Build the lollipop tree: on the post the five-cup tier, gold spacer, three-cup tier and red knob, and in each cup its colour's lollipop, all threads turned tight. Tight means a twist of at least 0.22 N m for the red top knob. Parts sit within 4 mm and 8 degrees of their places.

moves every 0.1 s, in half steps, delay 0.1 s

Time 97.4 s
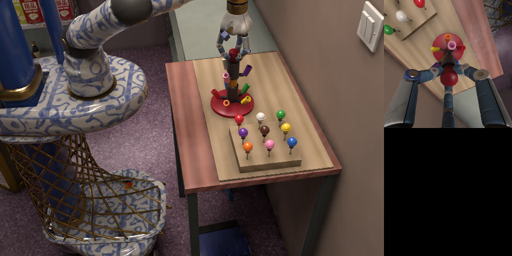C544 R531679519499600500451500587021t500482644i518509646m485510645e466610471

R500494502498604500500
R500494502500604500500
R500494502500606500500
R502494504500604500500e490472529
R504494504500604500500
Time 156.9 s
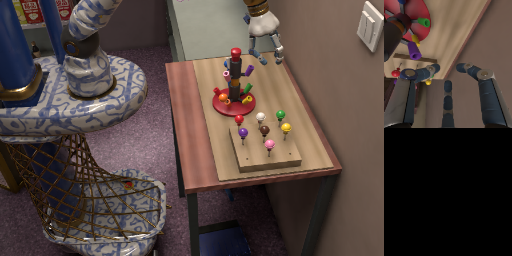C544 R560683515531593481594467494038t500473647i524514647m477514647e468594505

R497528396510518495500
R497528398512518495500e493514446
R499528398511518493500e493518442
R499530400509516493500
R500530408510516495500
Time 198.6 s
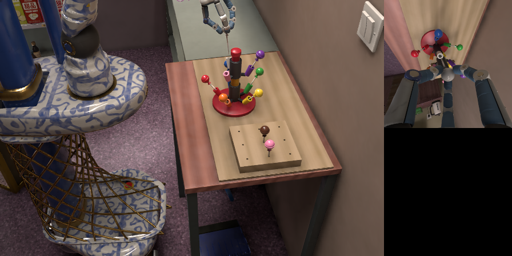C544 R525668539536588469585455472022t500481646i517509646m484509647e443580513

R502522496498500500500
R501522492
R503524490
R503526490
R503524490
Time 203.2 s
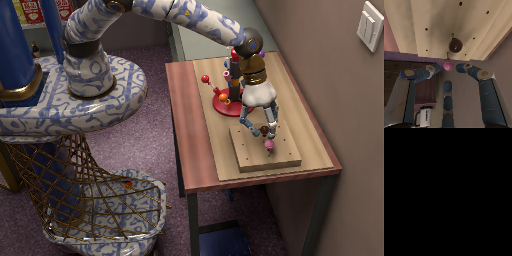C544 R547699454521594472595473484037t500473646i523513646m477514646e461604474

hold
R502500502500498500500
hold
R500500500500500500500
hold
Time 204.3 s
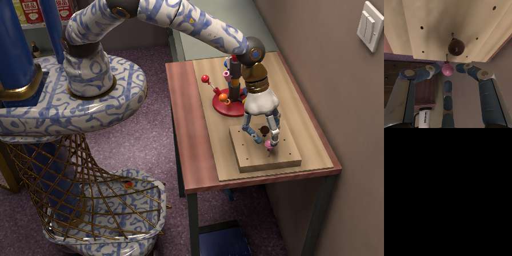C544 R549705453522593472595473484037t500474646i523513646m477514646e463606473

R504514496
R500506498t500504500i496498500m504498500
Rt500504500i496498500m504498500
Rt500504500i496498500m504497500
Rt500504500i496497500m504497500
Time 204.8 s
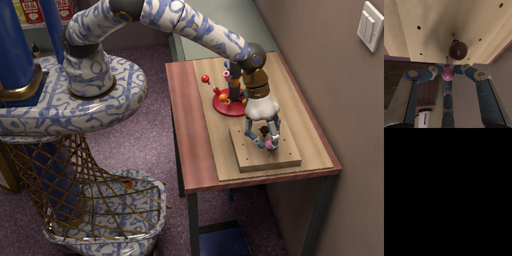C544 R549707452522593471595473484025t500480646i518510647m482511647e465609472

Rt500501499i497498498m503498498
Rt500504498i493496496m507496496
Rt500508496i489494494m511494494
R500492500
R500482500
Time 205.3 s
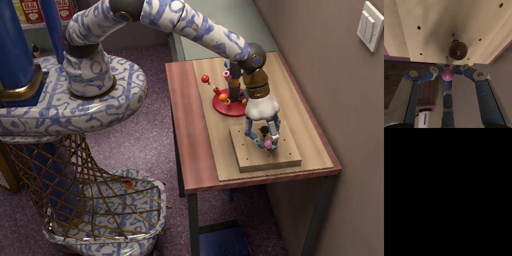C544 R549707452522593472595473484022t500481646i517509646m483510646e465609472

R498466502
R496452504502502500500e482482504
R485444513504508500500e472474506
R472444524506514497500
R455446538510522497500
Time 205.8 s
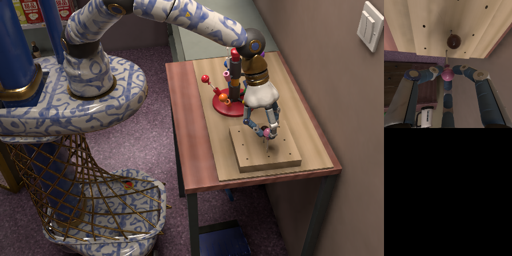C544 R547696454521594472594473480022t500481646i516509646m483510646e461604473

R444452549514528497500
R436454554516532497500
R437456558516532497500
R439458559516532497500
R445458563516532497500
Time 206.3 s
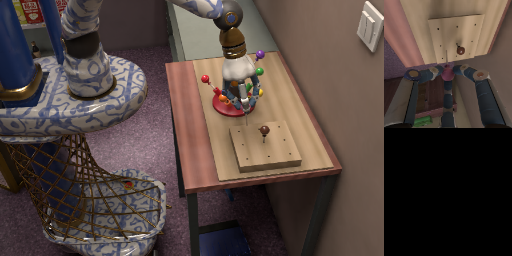C544 R532684467519596478584473453022t500481646i516509646m483510646e448590483

R452456570516532497500e454464550
R460458576516532497500
R469458579518532496500
R473458583518532496500
R475460580516532497500
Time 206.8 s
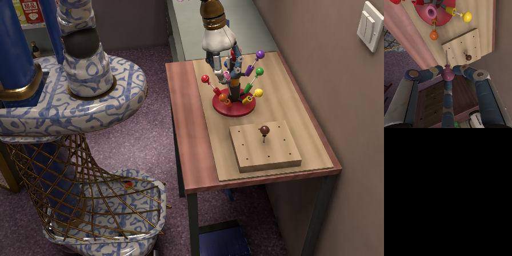C544 R520672487517598486565478427022t500481646i516509646m483510646e435580498

R476466576514528497500
R481478562512522499500
R488490547510516499500
R496500528508510499500
R499506512
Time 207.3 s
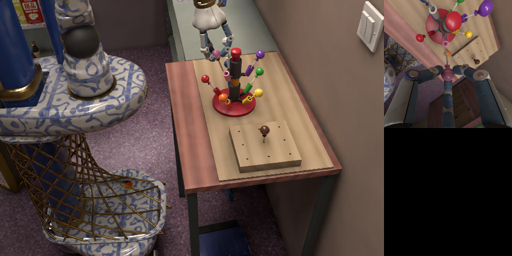C544 R515666503517598492547485413022t500481646i516509646m483510646e428576513

hold
R500502500
hold
hold
hold
R504500500500500502500
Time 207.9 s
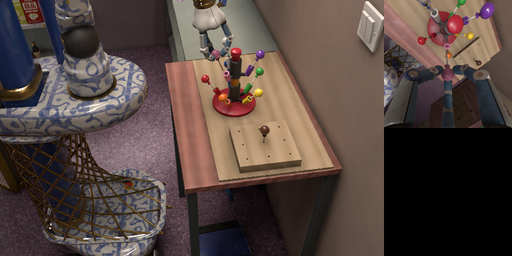C544 R515667504517598493547486413022t500481646i516509646m483510646e428576513

R510502499500500504500
R516508501503498506500
R516512503503496508500
R514516505503498506500e528512455
R510520505e523510468
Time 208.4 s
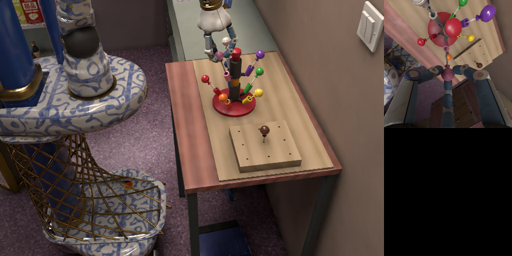C544 R518669504512599495549489413022t500481646i516509646m483510646e433578506

R508522505500500500500
R507524507
R507524507
R507524507
R505518508
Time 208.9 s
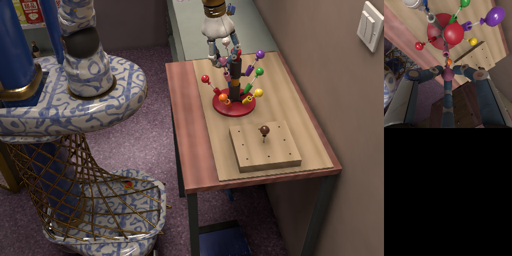C544 R520676506512599495549490413022t500481646i516509646m483510646e438580500

R502512504
hold
hold
Ri491494496
hold
hold
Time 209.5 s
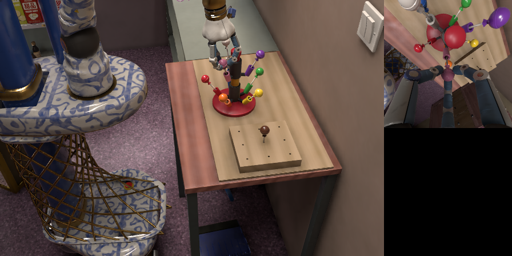C544 R520677507512599495549490413022t500481646i516510646m483510646e440581499

Rt500504499i495497498m505497498
R500500502t500499500i499500500m500499500
Ri501501500m499500500
R500500500t500498500i501501500m499501500
Rt500498500i502501500m499501500
Rt500497500i503501500m498501500
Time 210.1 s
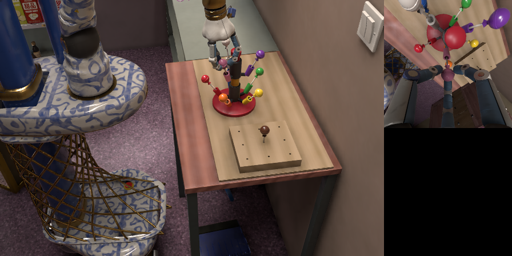C544 R520677507512599495549490413026t500479646i518511646m481511646e440581499

Rt500496500i505502500m496502500
R500496500t500496500i504502500
R498488500i503502500m497502500
R496476502
R496460502
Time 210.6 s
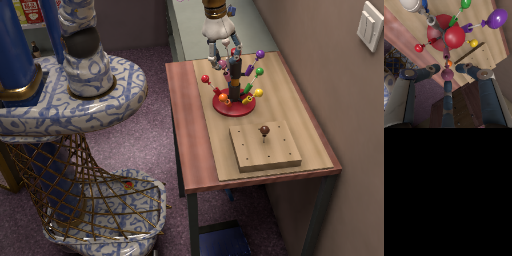C544 R520676507512599495549490413036t500474646i523513646m477513646e439581500

R494444503
R494428503
R494416503t500494500i505503500m495503500
R496408502t500488500i510506500m491506500
R498408500
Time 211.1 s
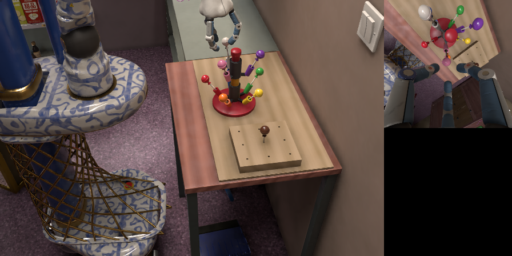C544 R519658508512599495548490413043t500470646i525515646m474515646e432578507

R500416500
R500432500500500502500i502501500
R500454498m499500500e501502490
R500474498e501502490
hold
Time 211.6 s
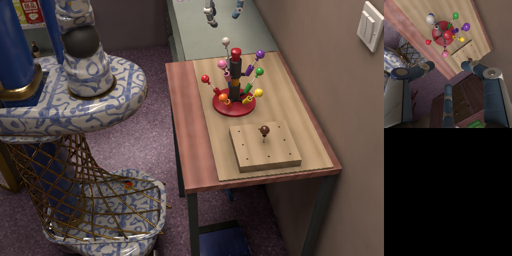C544 R519640507512599495549490413060t500462646i533519646m468519646e430577511

hold
hold
hold
hold
hold
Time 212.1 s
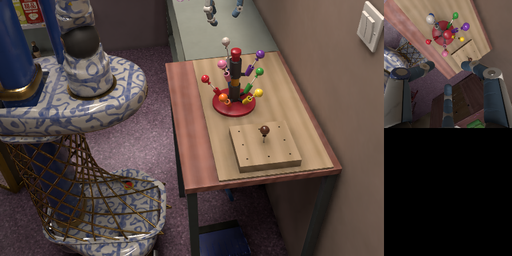C544 R519639507511599495549490413060t500462646i533519646m468519646e430577510

hold
hold
hold
hold
hold
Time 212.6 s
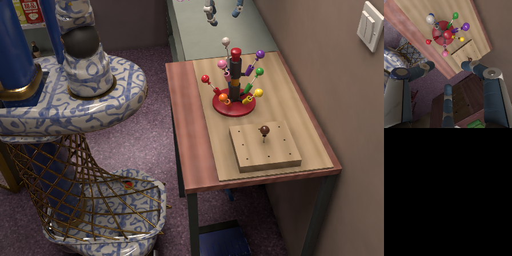C544 R519639508511599495549490413060t500462646i533519646m468519646e430577510

done
